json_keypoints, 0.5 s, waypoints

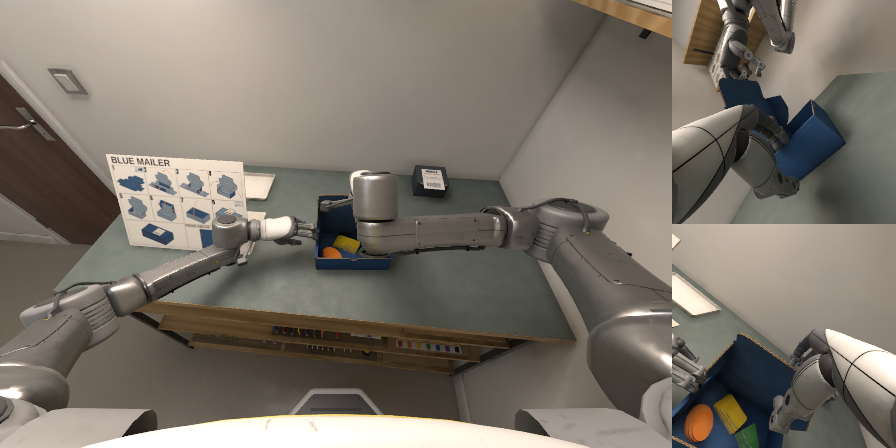R 580 -52 233, 21 -1 -98, 98 -1 21, 27, tips 15 20 122, 16 82 123, 7 45 76, -11 44 71. L 592 97 61, 28 -57 -77, 0 81 -59, 53, tips 13 -17 134, 25 -87 135, 7 -84 135, -11 -43 71. Base. Head 0 50. Camera 125 1 703, 64 0 -77, 0 -100 0
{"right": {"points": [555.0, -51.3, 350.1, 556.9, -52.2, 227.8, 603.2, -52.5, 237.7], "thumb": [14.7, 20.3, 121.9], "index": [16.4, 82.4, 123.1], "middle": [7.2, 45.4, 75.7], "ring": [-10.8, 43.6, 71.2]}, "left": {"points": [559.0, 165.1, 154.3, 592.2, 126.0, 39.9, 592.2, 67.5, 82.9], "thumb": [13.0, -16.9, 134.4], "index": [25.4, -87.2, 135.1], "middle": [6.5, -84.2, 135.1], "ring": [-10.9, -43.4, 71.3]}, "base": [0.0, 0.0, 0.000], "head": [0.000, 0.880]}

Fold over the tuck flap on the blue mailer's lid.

{"right": {"points": [537.5, -53.0, 310.7, 580.9, -53.5, 196.4, 621.3, -54.0, 221.6], "thumb": [14.8, 20.4, 122.3], "index": [17.1, 79.0, 123.8], "middle": [6.0, 48.5, 84.8]}, "left": {"points": [560.0, 162.5, 147.3, 592.8, 119.9, 36.2, 592.7, 72.7, 69.3], "thumb": [13.4, -16.9, 134.5], "index": [25.9, -72.0, 134.1], "middle": [6.8, -81.9, 135.2], "ring": [-10.9, -43.4, 71.4]}, "base": [0.1, 0.0, 0.000]}
